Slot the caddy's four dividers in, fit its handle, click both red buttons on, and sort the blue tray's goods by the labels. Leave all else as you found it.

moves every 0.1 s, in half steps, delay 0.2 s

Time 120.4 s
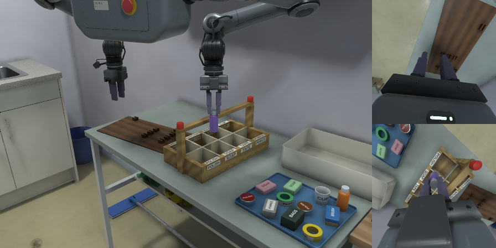C524 R519607517499598479400500504020e587514522 L421615587500600500551500586034e358508603

hold
R502500499
R504500500 B499501500
R507500501 B497503500
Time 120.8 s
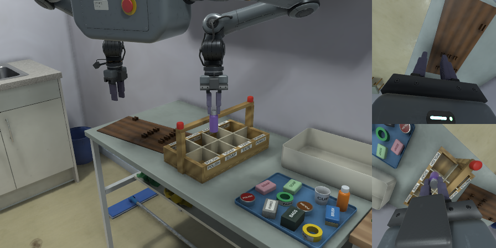C524 R519607517499598479400500504020e587515522 L421615587500600500551500586034e358508603

R508500503 B496504500
R511500504 B496505500
R515500504 B495505500
R518500505 B494506500
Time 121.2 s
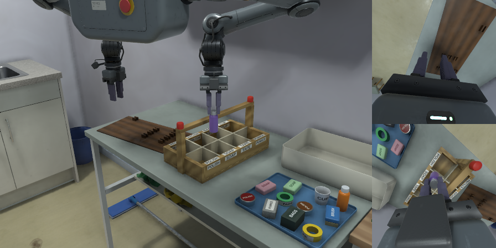C524 R519607517499598479400500504020e586514520 L419615586500600500551501586034e356508602

R517500503 B493507500
R520500506 B493508500
R522500505 B492509500
R525500506 B491510500
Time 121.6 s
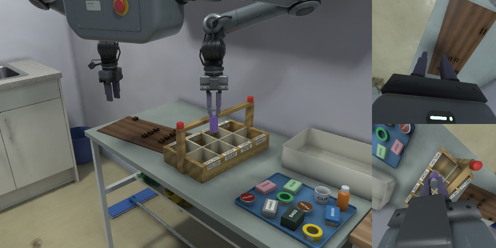C524 R519607517499598479400500504020e584512515 L415615585500600500551501586034e352508601

R525500506 B491510500
R528500507 B490510500
R530500508 B490511499
R529500506 B489512499
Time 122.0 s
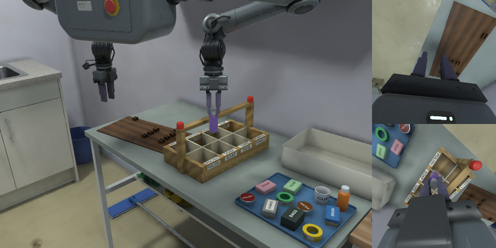C524 R519607517499598479400500504020e582510509 L409615584500600500551500586034e346508600

R530500508 B489512500
R530500508 B489512500
R532500507 B489512500
R532500507 B488512500
